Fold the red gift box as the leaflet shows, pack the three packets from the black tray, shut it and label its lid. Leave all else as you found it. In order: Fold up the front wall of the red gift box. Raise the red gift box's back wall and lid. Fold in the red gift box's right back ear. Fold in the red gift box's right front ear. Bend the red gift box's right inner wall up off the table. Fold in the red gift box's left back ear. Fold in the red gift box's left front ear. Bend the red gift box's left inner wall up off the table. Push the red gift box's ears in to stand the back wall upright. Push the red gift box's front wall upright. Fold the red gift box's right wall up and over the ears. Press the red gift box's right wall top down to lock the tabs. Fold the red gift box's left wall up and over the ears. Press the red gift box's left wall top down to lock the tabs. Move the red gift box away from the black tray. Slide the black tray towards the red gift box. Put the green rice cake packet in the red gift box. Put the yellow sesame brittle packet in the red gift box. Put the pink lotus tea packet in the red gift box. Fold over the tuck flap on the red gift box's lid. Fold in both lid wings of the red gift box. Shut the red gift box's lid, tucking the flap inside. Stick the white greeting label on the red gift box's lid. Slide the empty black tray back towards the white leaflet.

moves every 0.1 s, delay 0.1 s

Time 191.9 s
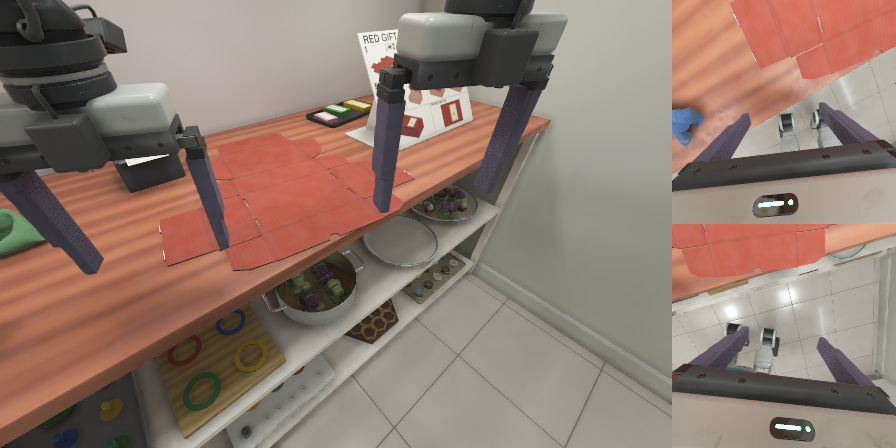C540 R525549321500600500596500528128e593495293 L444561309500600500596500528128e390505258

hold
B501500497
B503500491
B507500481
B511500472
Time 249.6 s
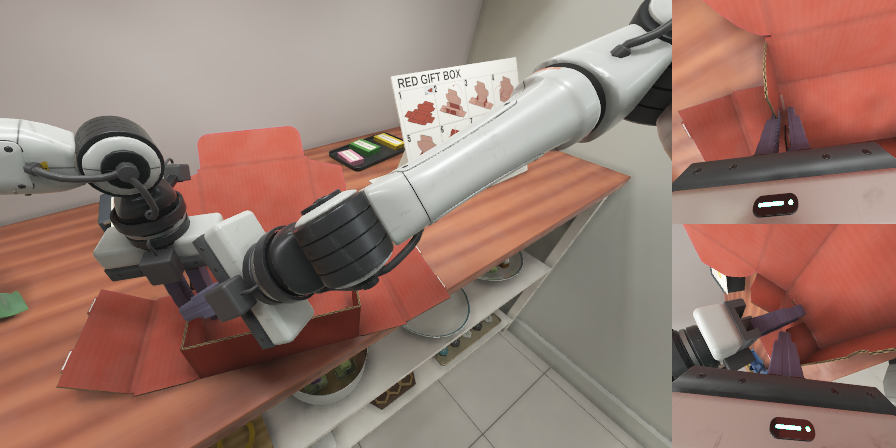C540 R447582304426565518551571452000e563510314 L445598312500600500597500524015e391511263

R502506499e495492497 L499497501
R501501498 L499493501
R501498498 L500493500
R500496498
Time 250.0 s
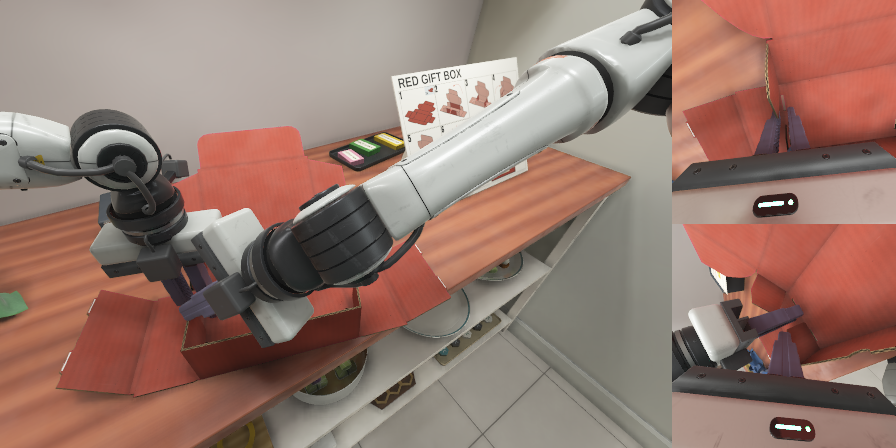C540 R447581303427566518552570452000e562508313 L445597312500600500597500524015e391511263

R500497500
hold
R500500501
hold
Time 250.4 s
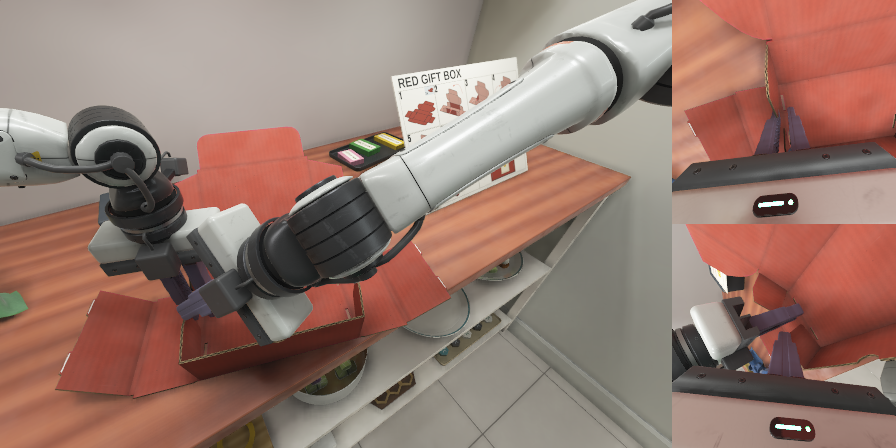C540 R447580303428567517553570452000e562506312 L445596312500600500597500524015e391510262

hold
hold
hold
hold
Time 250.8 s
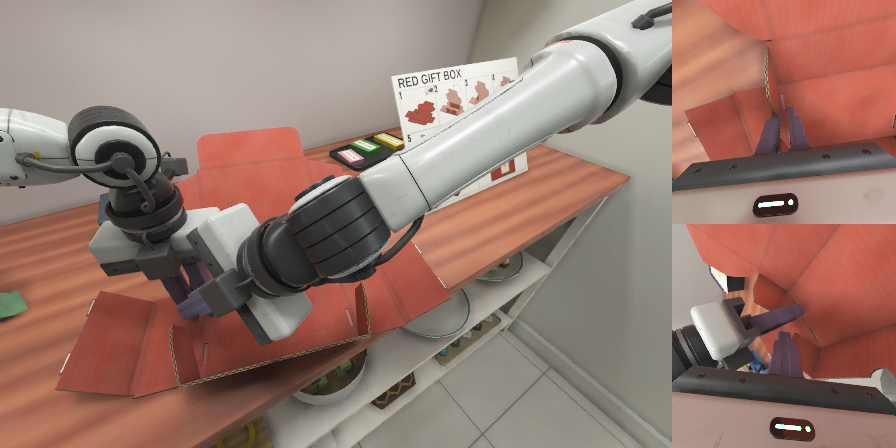C540 R447580303428567517553570452000e562506312 L445596312500600500597500524015e391510262

hold
R504488501
R510478503500499499500 L500497500
R523482507501496495500 L500482499
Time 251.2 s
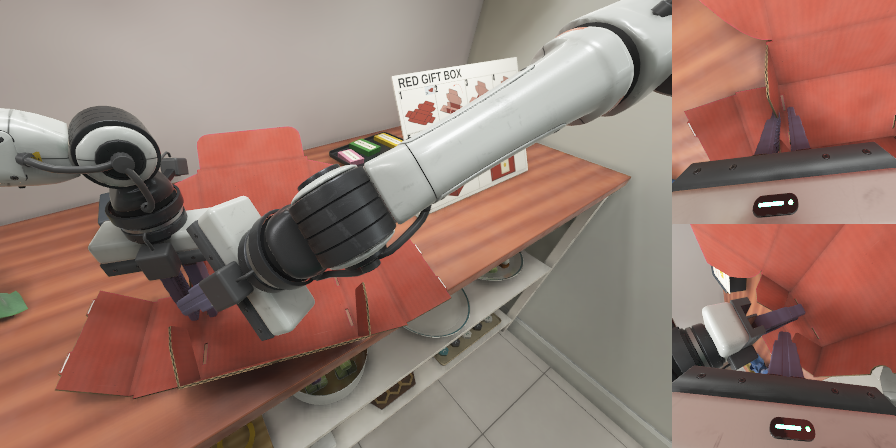C540 R449577303428567517553569452000e563504311 L445596312500600500597500524015e391510262

R535490512502492491500 L500467499
R538492514502490489500e535496487 L500462498e502482491
R537493513502488488500e533515499 L501463498
R537495511502486486500e526519502 L500467499500497500500
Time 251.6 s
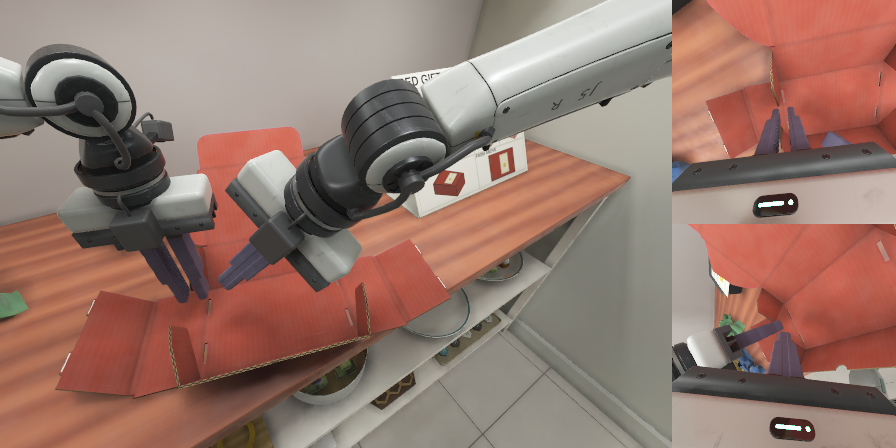C540 R461572308434574513565564459000e576497304 L445584311500600500597500524015e391505260

R541496513503484483500 L499481499500485500500
R545496515504483481500 L498494497499472500540
R547497518503482481500 L498500497499466500540
R548500520503482480500e503501499 L499501498500466500540e503491496
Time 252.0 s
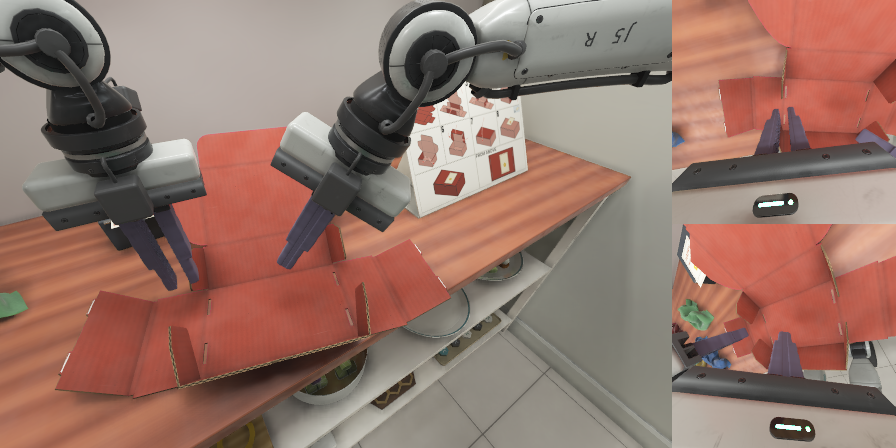C540 R479569314452588503586548480000e586503304 L444575311500600500589500545015e392501257

R548502521504482480500e498497499 L499501497500466500540
R546505521504483480500e495497501 L498500497500465500540
R539517519504483480500e489500506 L498500497500465500540
R531531515504483481500e484502509 L498501498500466500540
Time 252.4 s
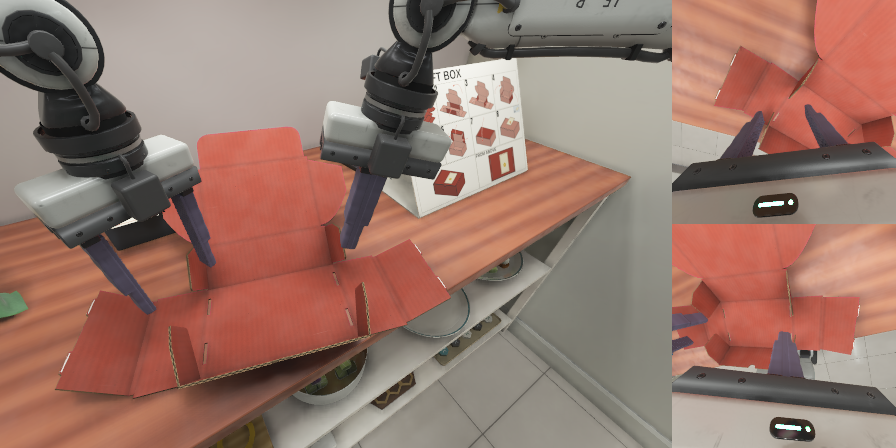C540 R501570324481598498598519510000e587504303 L444575309500600500548500588088e393497255

R518543509503488485500e483506511 L498501498499466500532
R506545504502493491500 L499500498499465500500
R501529501501496496500 L499500497500465500500
R501510500 L498500497500468500500
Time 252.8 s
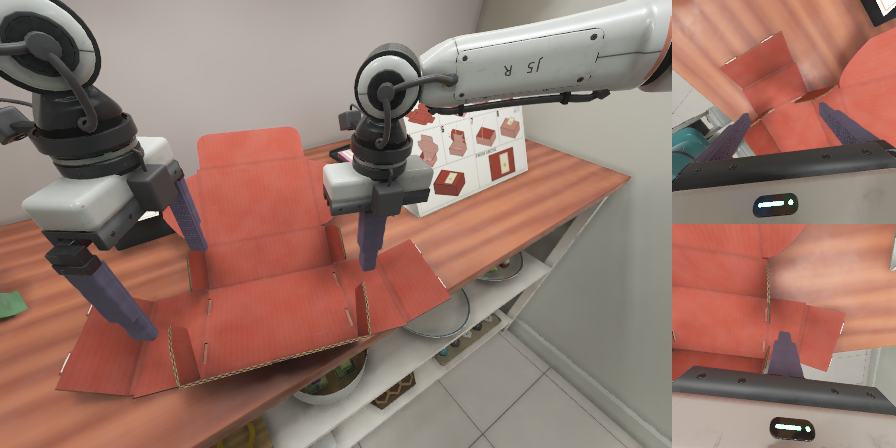C540 R508588326500600499596500526000e580506308 L443575308500600499497501600128e395493253

L499500498500481500500e504493496
L500500500500494500500
hold
hold
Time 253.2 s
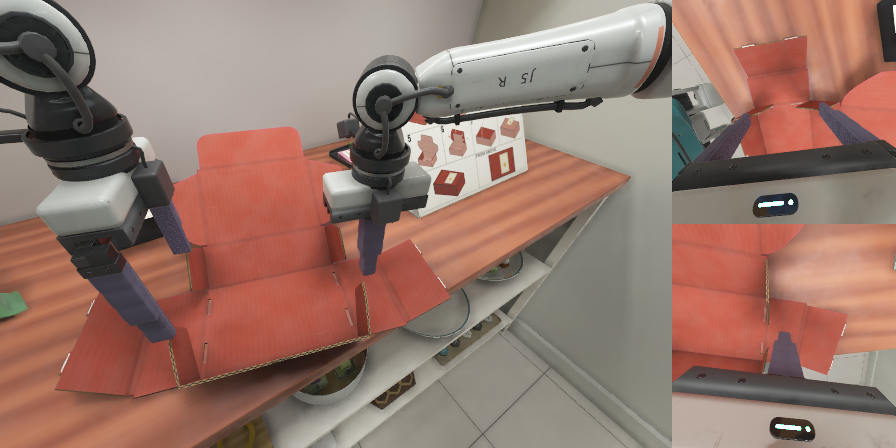C540 R508589327500600500596500527000e579507309 L443575308500600499473501596128e396490251

R498510499 L496501521497500499500
R498519498 L493503539495500499500
R499522499 L496507527493500498500
R499519498 L500508506494500498500
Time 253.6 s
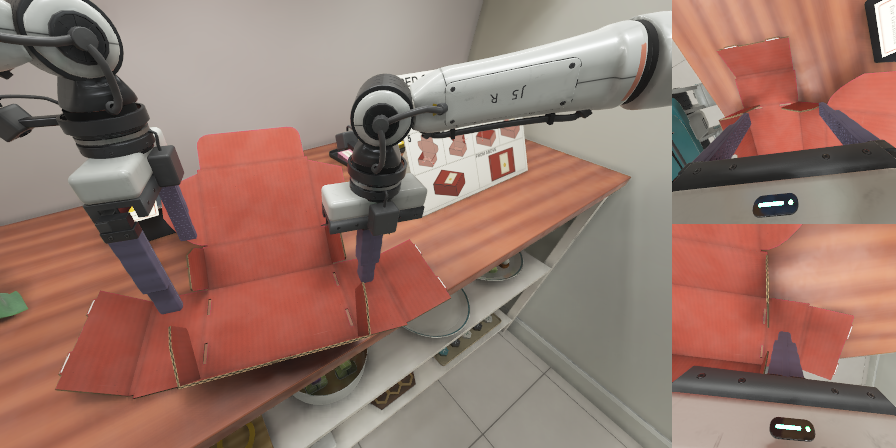C540 R508593326500600500596500527000e579509310 L441576316501600495473505596128e399494258

R499517498 L502507495
R499515499 L502506492
R500509500 L502502491
Re498500501 L502499491
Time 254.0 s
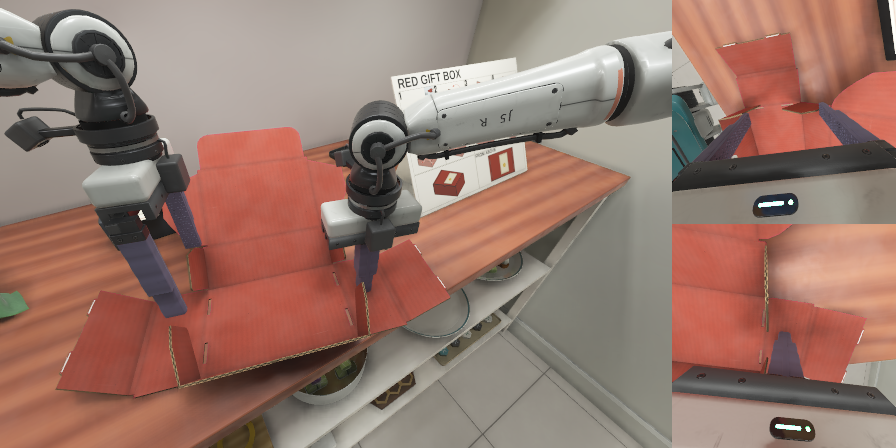C540 R507599326500600500596500527000e578512312 L442579316503599490473511596128e400497261

L503499490499500500500
L503499489
L503500489
L503501489500500500500
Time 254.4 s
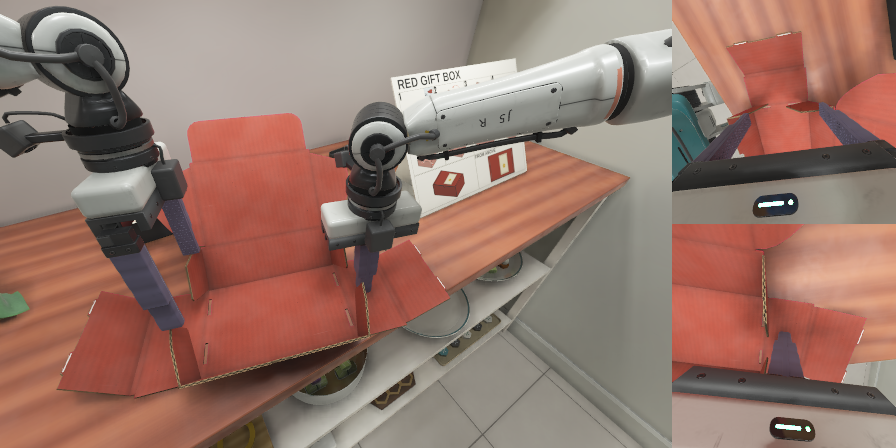C540 R507599326500600500596500527000e578511312 L443578311503599490473510596128e398496259

L501504489505500501500e496491487
L499507490509500502467
L499506494506500502500
L500505499501500501460
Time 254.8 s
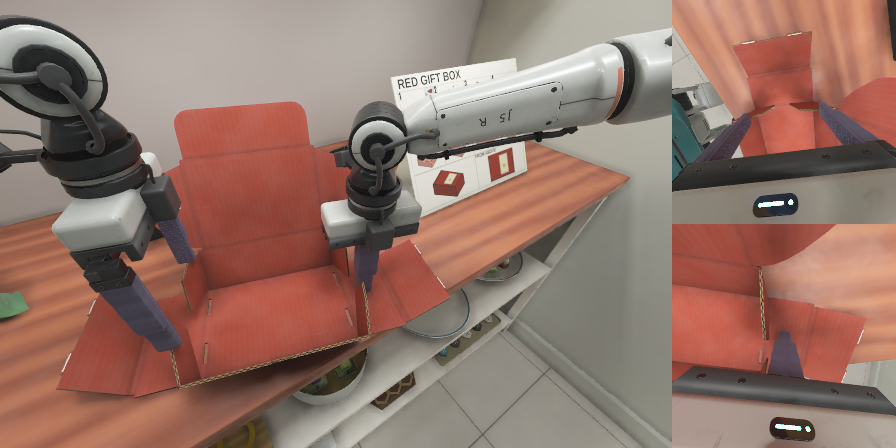C540 R507599326500600500596500527000e578511312 L443579307501600499473502596128e396492253

L500509501499500500460
L500511501500500500460
L500511501500500500460
R500507500 L501513501500500500460
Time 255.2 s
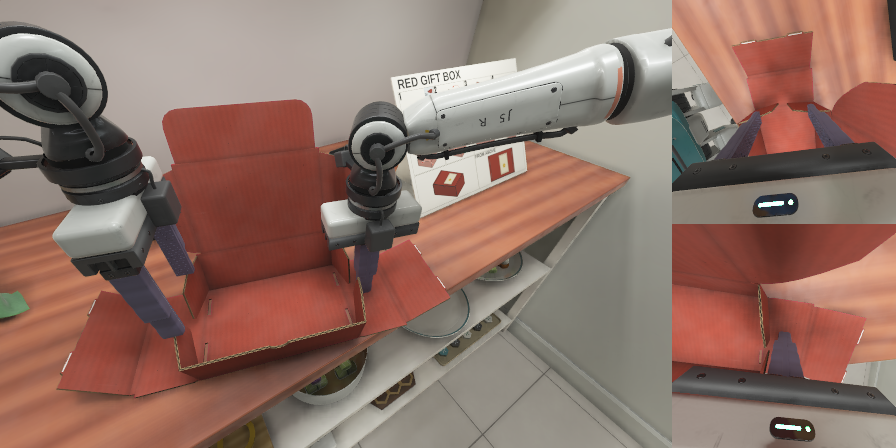C540 R507599326500600500596500527000e578511312 L443580307500600500473500596087e396492253

R500494498 L502516501500500500460
R499482496 L503514501500500500460
R493478495 L504514499499500500466
R485486493 L504517496
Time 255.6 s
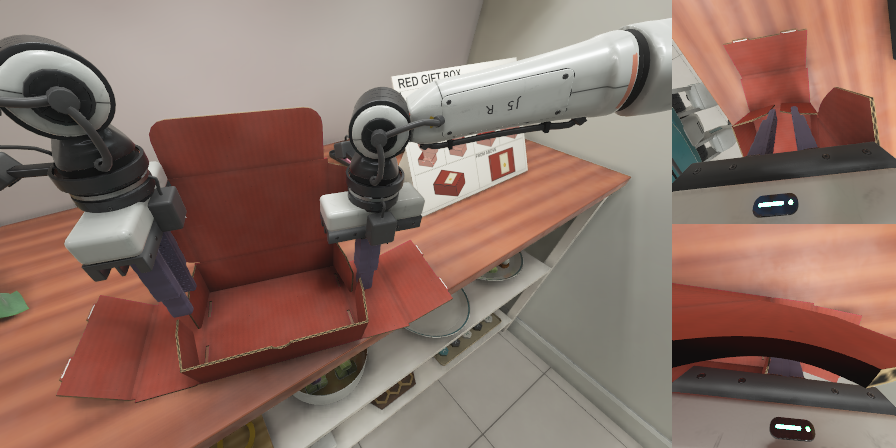C540 R507596325500600500596500527000e578510310 L444582308500600502473499596027e396492253

R478494494 L502517496
R476499494
R481500496e485496501
R491500498
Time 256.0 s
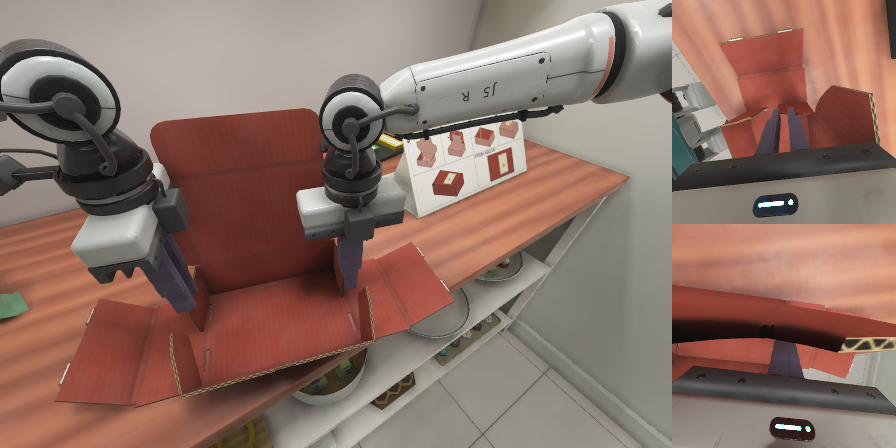C540 R500592323502600500596498526000e571508312 L444583308499600503472497596014e396492253

R512494504500500501500
R532487510
R543487514 L500517495
R545491514e541504485
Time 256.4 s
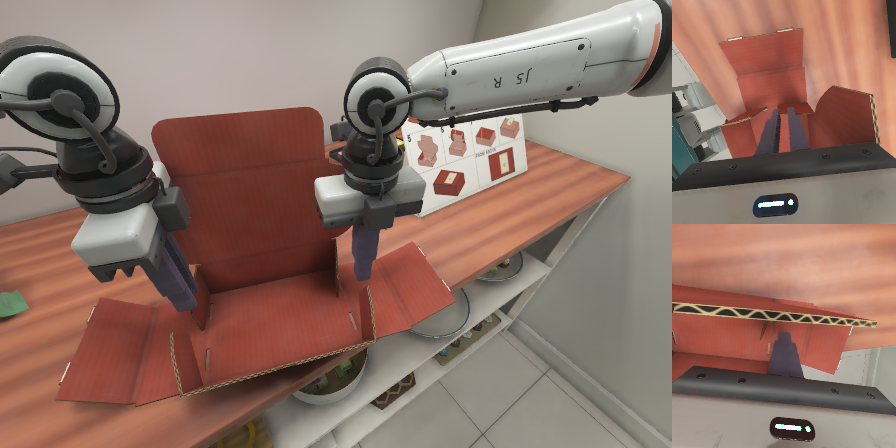C540 R506588324500600500597499526000e578507309 L445582308500600503473497596014e397492253

R545494514e537506484
R546495515e536510483
R546497515e533511482
R543501514e529512483
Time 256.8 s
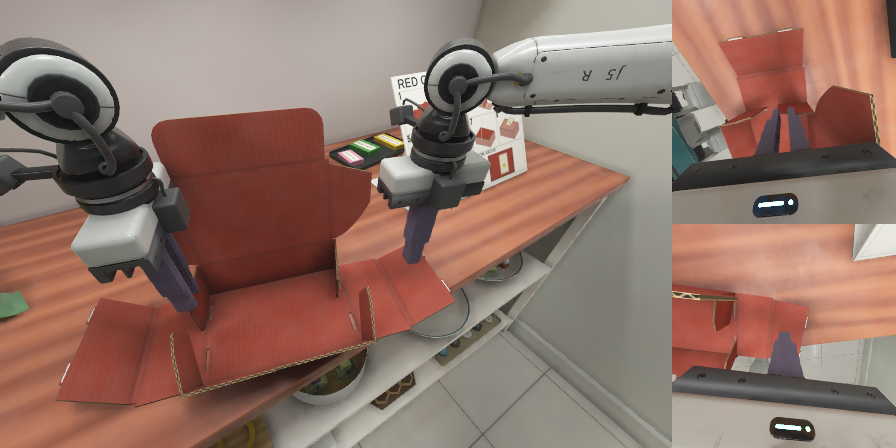C540 R529585331500600500596500526000e595510302 L444583308500600503473497596014e396492253

R531518511e520514490
R517533507
R506525504
R501509502
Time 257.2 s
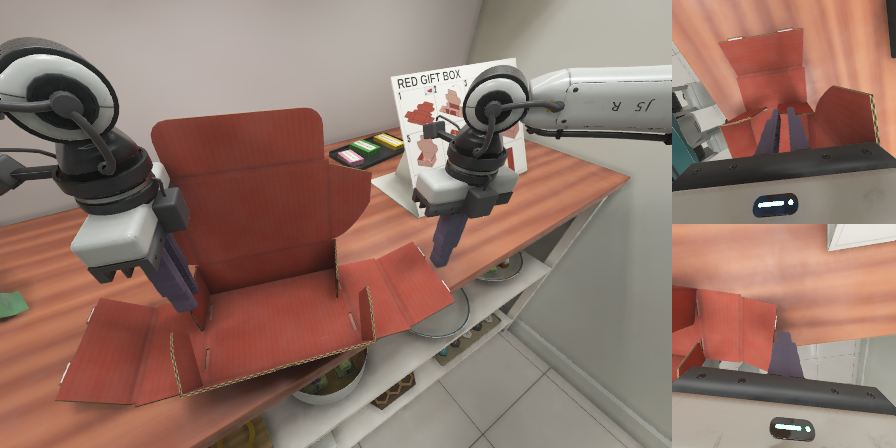C540 R540593334500600500596500526000e605517298 L444583308500600503473497596014e396492253

hold
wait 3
R499500502
hold
hold
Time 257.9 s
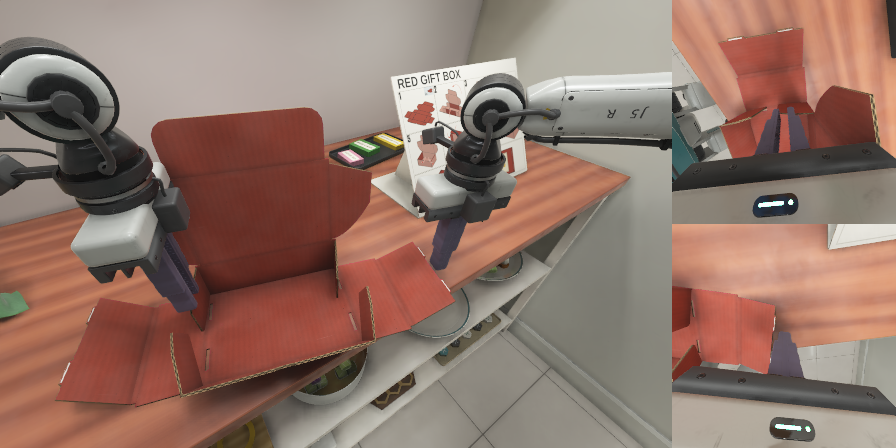C540 R540594334500600500596500526000e605517298 L444583308500600503473497596014e396492253

hold
R501487483499507499500 L500514495
R501474465498514499500 L500512495
R492476456497517498500 L500511495
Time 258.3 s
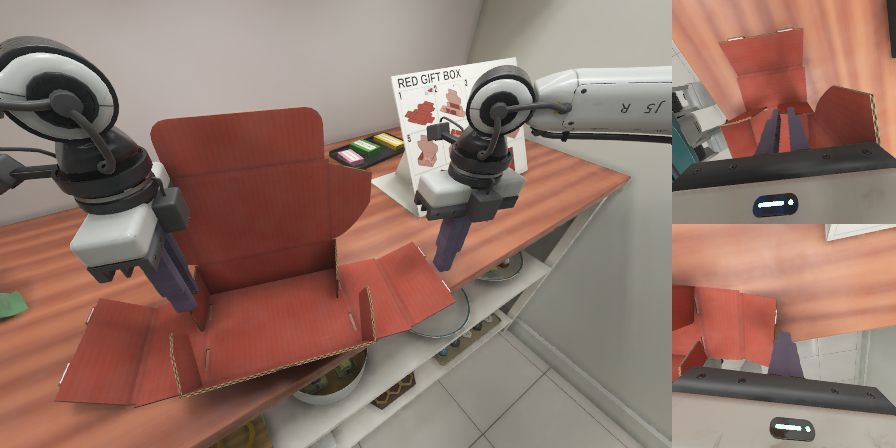C540 R541590329501600499598499519000e606517296 L444582308500600503473497596015e396492253

R482486454497517498500e493483498
R474495453497517498500e485479504
R470500453496517498500e478480509
R468501454496517498500e473479511
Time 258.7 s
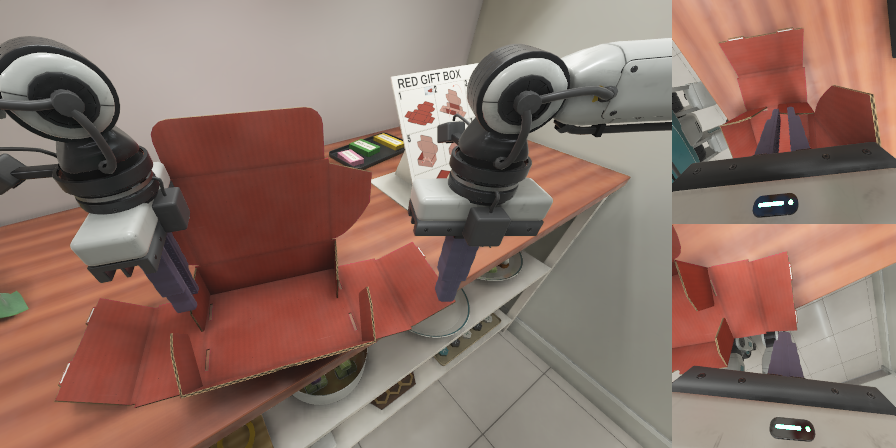C540 R532585309504600496600496494000e604510295 L444583308500600503473497596015e396492253

R467502456497517499500e468478511
R461503462497517499500e459477513
R455505469496517499500e449479515
R450506478496517499500e443484514
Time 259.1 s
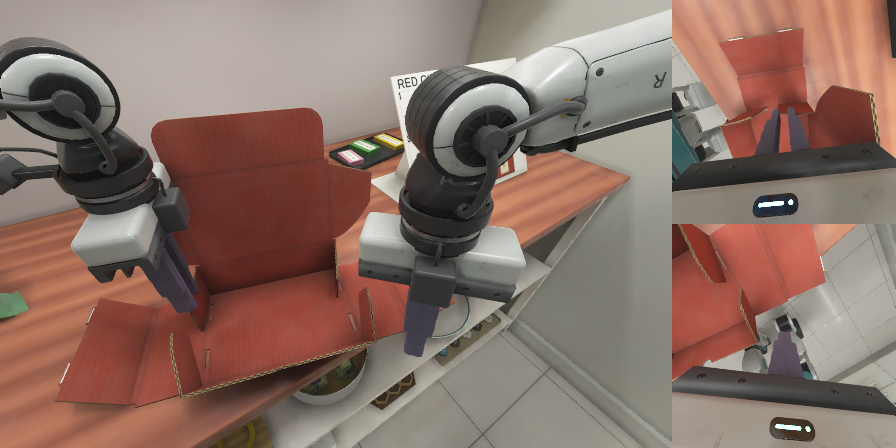C540 R517585291505599491595493469000e589500300 L444583308500600503473497596015e396492253

R450507488497516499500e445490512
R465505503498510500500
R482502517498504501500
R491501523
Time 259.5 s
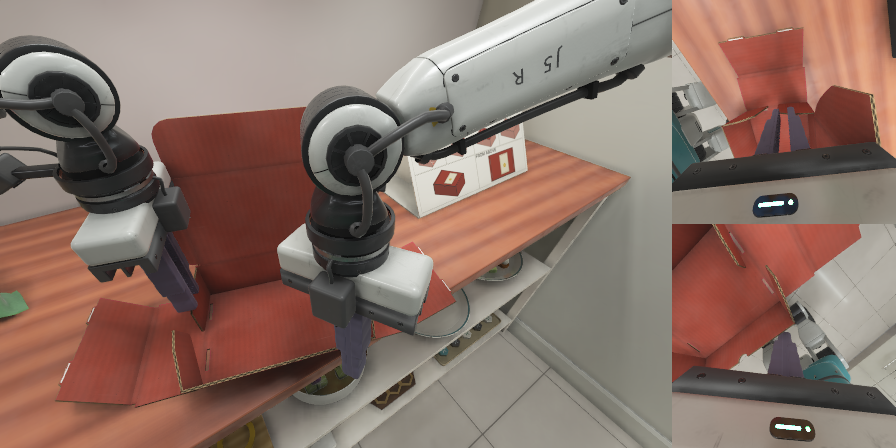C540 R500587289505599487587489453000e568495305 L445583308500600503473497596015e397492253

R493502521 L500510495496500500509
R496502514 L500505495
L501501494
L501500495
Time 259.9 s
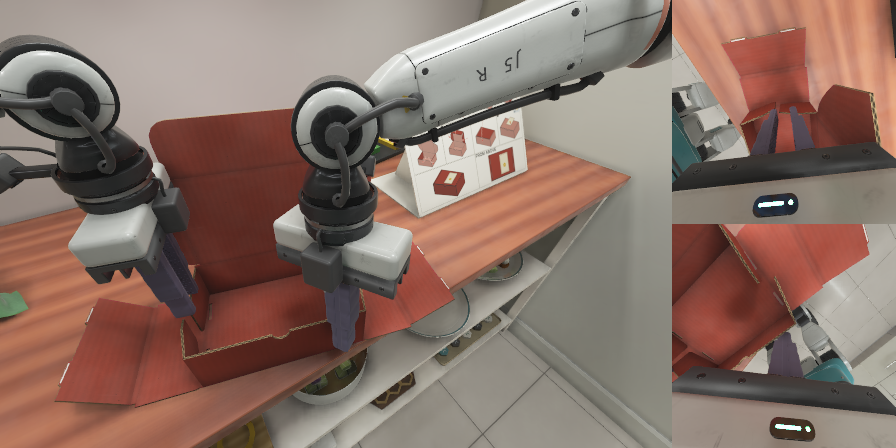C540 R498587295504599486587489452000e567498307 L445582307500600501473499596024e397492253

L501502494
L501503494
L501504495
L502507497
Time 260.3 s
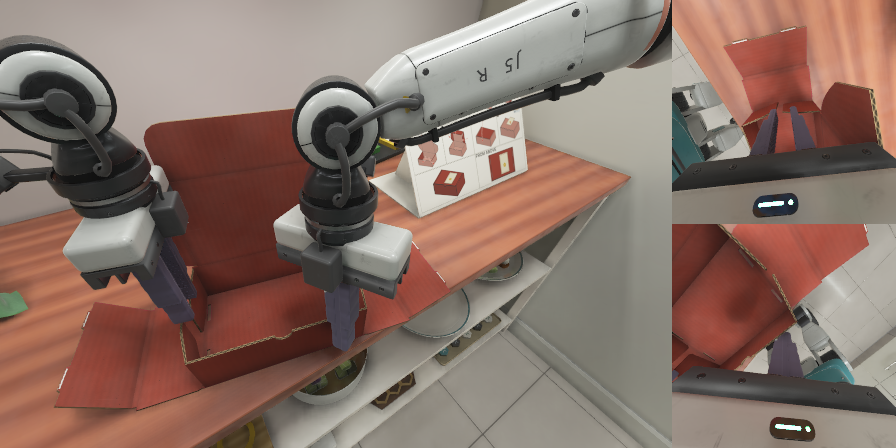C540 R498587296504599486587490452000e567498307 L445582305500600500473500596024e396492252

R503500501501498500500 L502510499
R519501503502489501500 L503511499e503501505
R537502506503480502500 L504512499
R541503513503475503500e544510491
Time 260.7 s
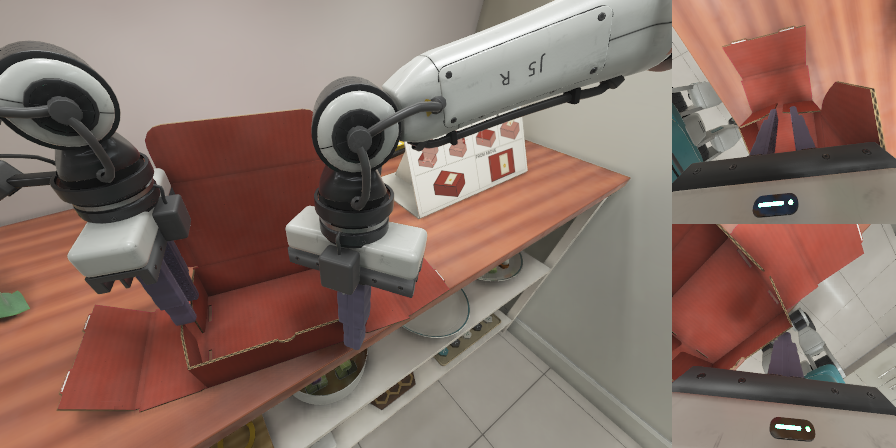C540 R504588297504599489592492462000e571499307 L446583305499600502472498596024e397491253

R533504520503474503500
R514505532503475502500
R496507542504475502500 L503512499497501498500
R487508545504474502500e489510511
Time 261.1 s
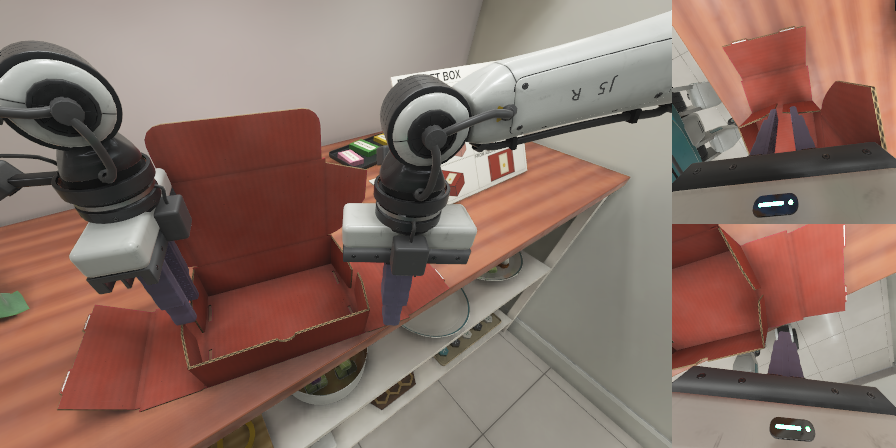C540 R514589305502600495600497495000e586504305 L445583305498600502472498596024e397491253

R483508541504476502500e484507511
R472506524502485501500e473503512
R463503506e465498511
R473501499
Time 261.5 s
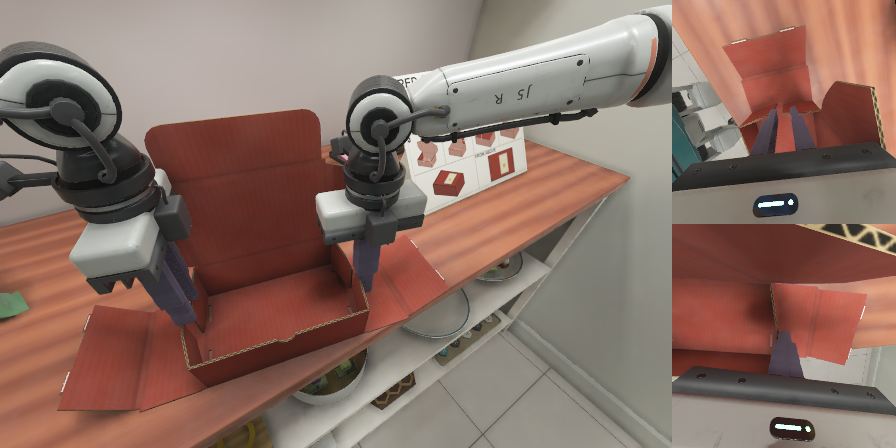C540 R504592321501600499596499528000e578508310 L446583305499600502472498596024e397491253

R493499500
R518493506
R535487512
R544488514
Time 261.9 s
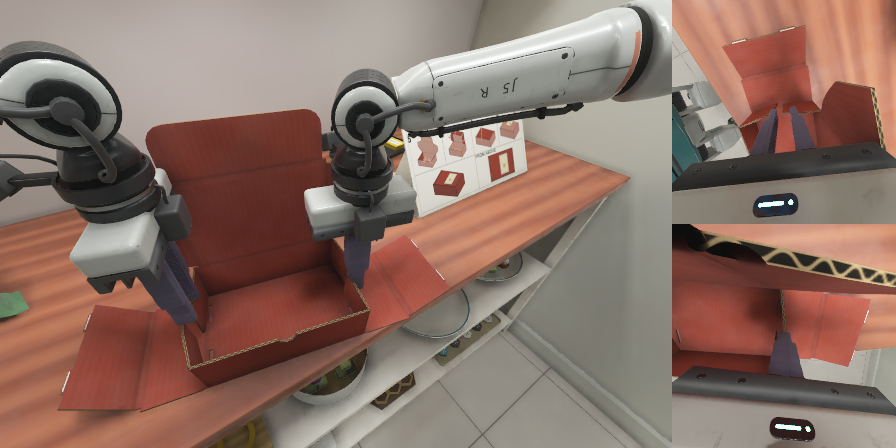C540 R503590321501600500596499528000e575507311 L446583305499600502472498596024e397491253

R545491514500500500500e541505483
R545494515e538506482
R545495515e535509482
R546497515e532512482
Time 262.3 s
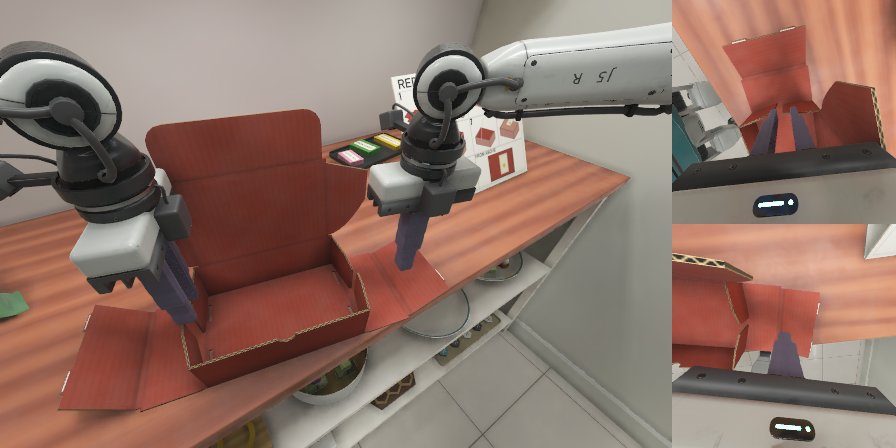C540 R525586328500600500596500528000e593510303 L446583305499600502472498596024e397491253

R543502515e529514483
R531519511e519515490
R518532506e510514497
R508525503
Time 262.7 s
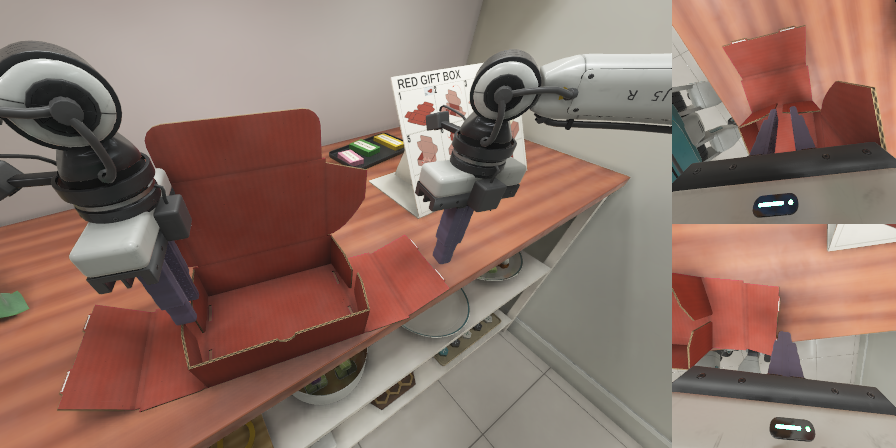C540 R541590333500600500596500528000e606516297 L446583305499600502472498596024e397491253

hold
hold
hold
R489487502 L503508497497497498500
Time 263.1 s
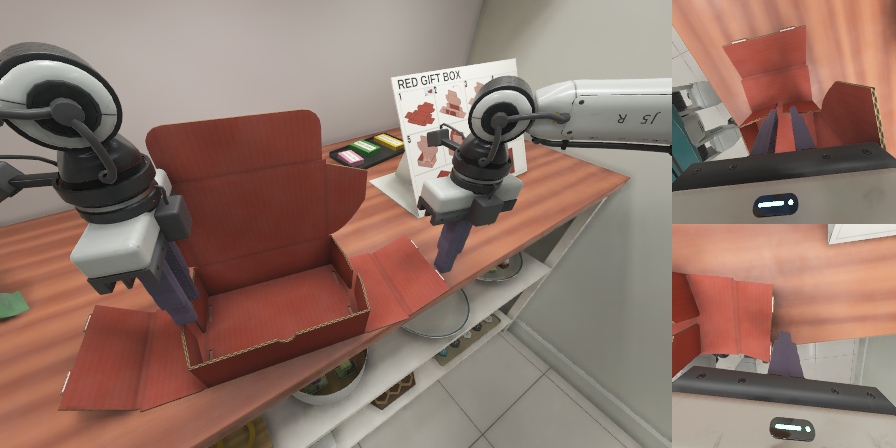C540 R542594333500600500596500528000e607519297 L446583305499600502472498596024e397491253

R477475503500499500500 L503504496497494498489
R466481499500498500500 L503506496498496499500
R460494492500498500500 L503509497
R456501489500498500500e467486516 L503513498
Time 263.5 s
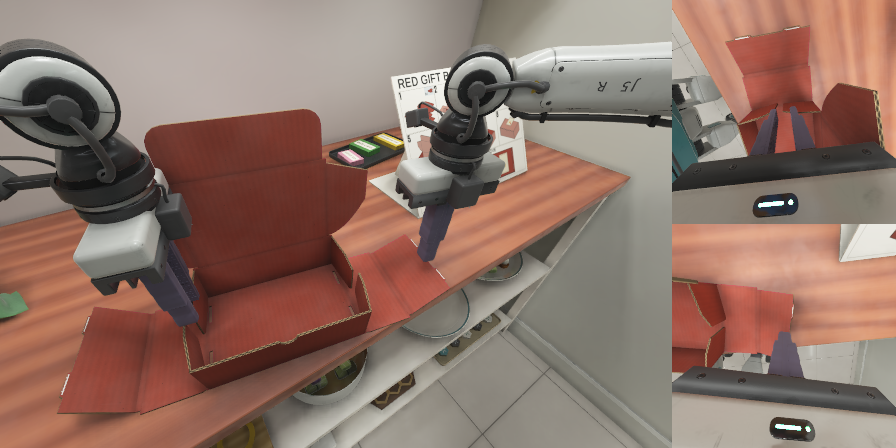C540 R531587332500600500596500529000e600514300 L447583304500600502466498594015e398490252

R455502489e463487516 L503516497497500499500
R456504489500499500500e464491515 L503516497
R457507489499498501500e464495514
R458511488499498501500e464497512
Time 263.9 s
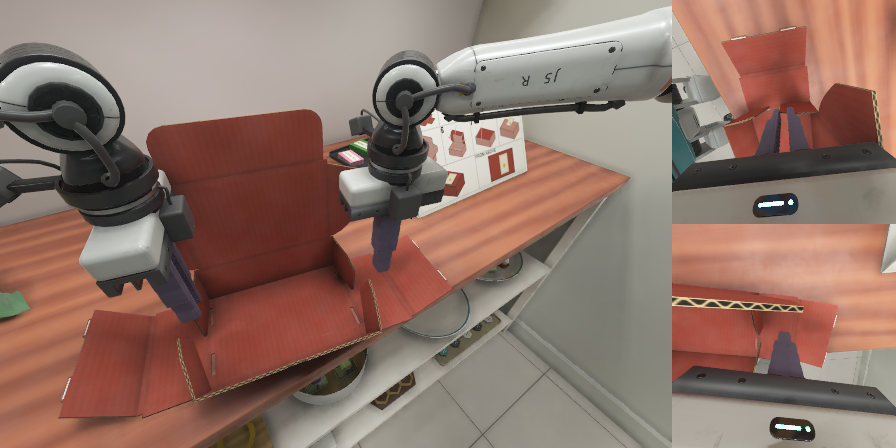C540 R514588328501600501595499531000e584509308 L447583305499600503466497594013e398490253

R461513489
R474510492500499502500
R489508497
R511502504
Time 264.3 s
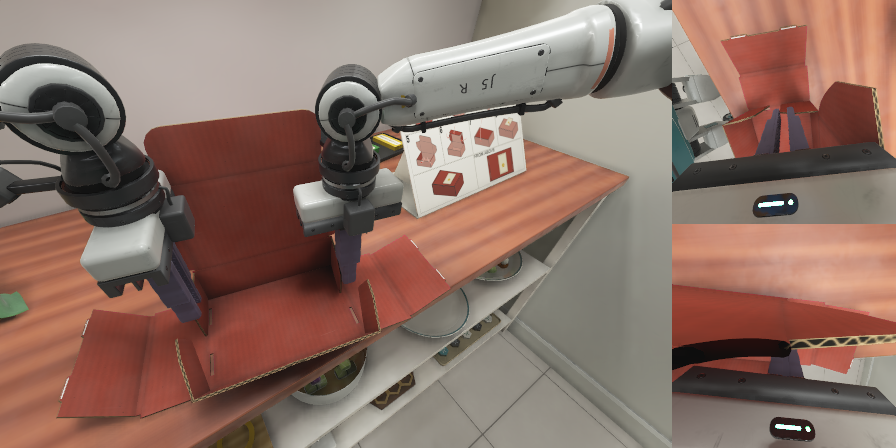C540 R500590324502600501595498533000e571507312 L447583305498600503466496594013e398490253

R530495511
R544489517
R546490518e539502484
R545494518e535504484
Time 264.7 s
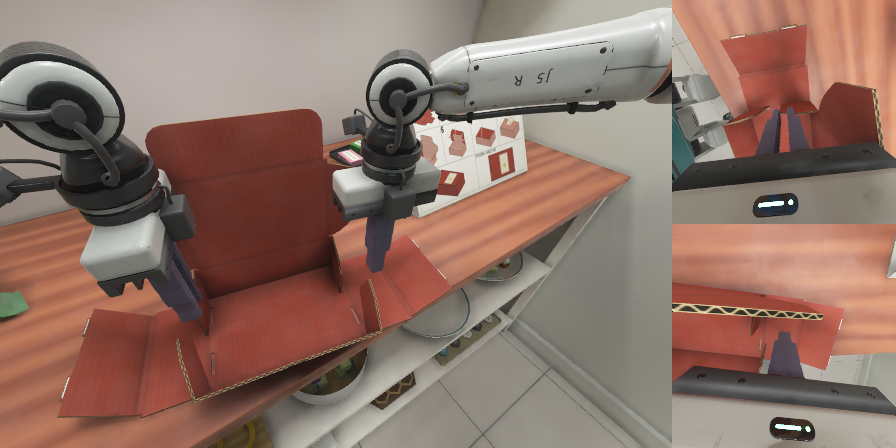C540 R514587328500600500594500533000e583509309 L447583305499600503466497594013e398490253

R545495518
R545497519
R543501518
R531518513
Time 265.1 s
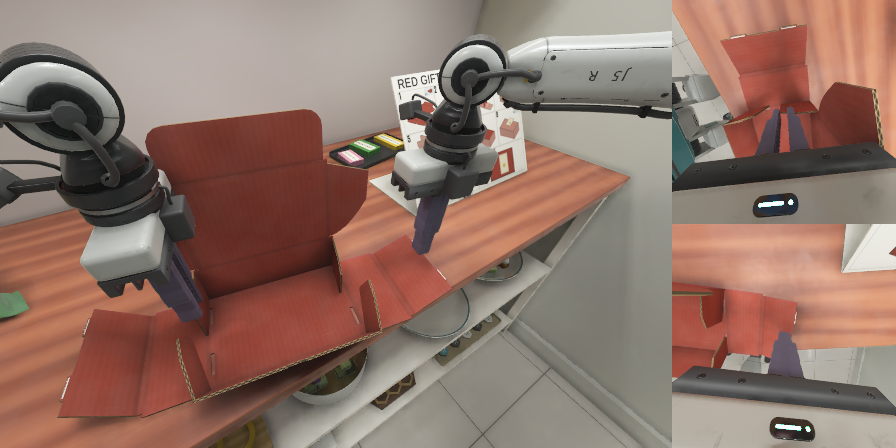C540 R533585336499600500594501534000e598513301 L447583305499600503466497594013e398490253

R517532508e508512498
R507525504
hold
hold
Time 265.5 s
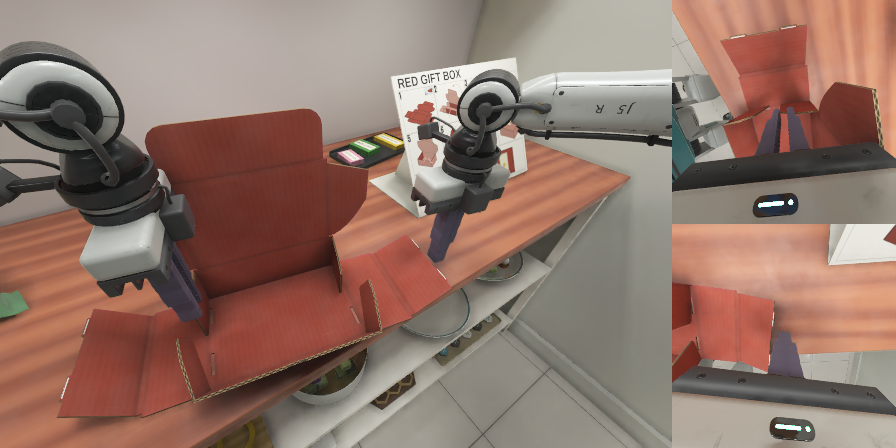C540 R541594339500600500594500534000e604518299 L447583305499600503466497594013e398490252

hold
R500485484499507498500 L500515496496507499500
R500472467498514498500 L499515496496514499500
R492476457498517498500 L498516496496517499500
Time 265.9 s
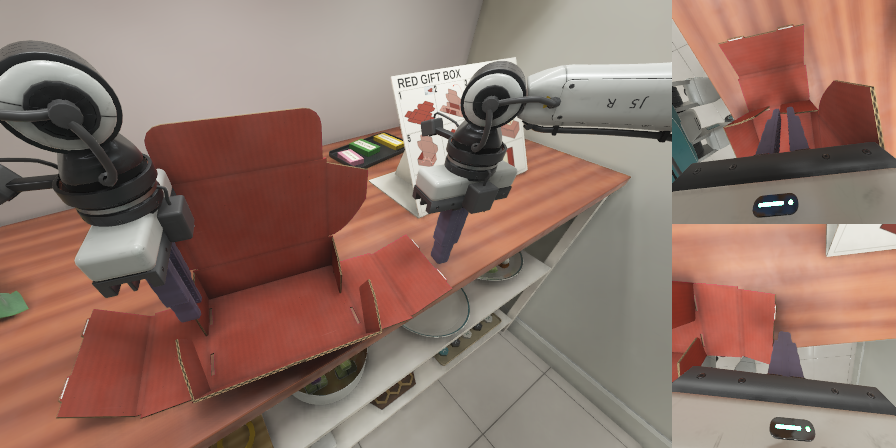C540 R541589333501600499596499527000e604517298 L447583305499600503472496596013e397490252

R483489454497517498500e494486498 L498516496495516499500
R476497453496517498500e488484503 L499516496495511499500
R473500453496517498500e483483506
R472501453497517498500e478482508
